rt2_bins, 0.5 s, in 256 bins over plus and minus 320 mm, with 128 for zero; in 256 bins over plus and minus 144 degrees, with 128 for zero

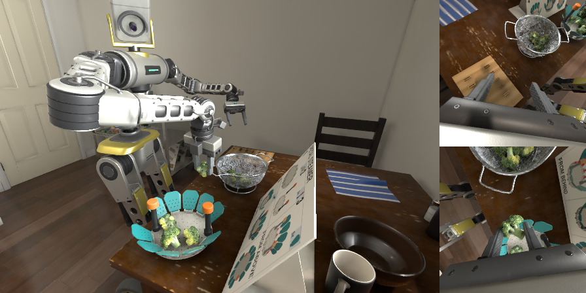R 370 -200 168, -3 16 -99, 95 -30 -8, 42. L 421 277 203, 31 -57 -76, -87 -49 0, 76. Base. Camera 548 -780 484, -19 91 -37, 98 21 1

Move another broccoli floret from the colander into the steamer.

0 117 108 125 127 127 131 171 128 128 128 128 128 128 79 128 128 128
